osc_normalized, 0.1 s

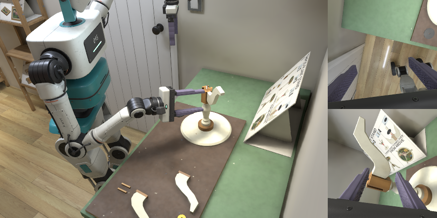R 578 -127 1017, 88 45 -18, -4 -30 -95, 64. L 432 297 1098, 0 0 -100, 0 -100 0, 128. Base. Camera 598 -972 1652, -15 77 -62, 99 14 -8

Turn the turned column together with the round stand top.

[0.012, 0.003, 0.008, -0.039, 0.084, 0.038, 0.04, 0.000, 0.000, 0.000, 0.000, 0.000, 0.000, -1.00, 0.000, 0.000, 0.000]
